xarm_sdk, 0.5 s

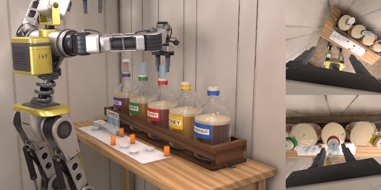R 470 -335 368, 0 0 -100, -10 -99 0, 51. L 427 123 671, 0 0 -100, 0 -100 0, 110. Base. Camera -1051 -1481 589, 75 63 -18, 64 -77 -1
right.set_servo_cartesian([469.8, -335.2, 367.9, -179.8, -0.1, -5.7])
right.set_gripper_position(391)
left.set_servo_cartesian([427.3, 122.6, 670.6, -179.8, 0.2, 0.0])
left.set_gripper_position(850)
base.move(0.0, 0.0, 0.0)

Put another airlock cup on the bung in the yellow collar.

right.set_servo_cartesian([455.9, -304.5, 419.3, -180.1, 0.2, -5.3])
base.move(-0.2, 0.0, 0.0)
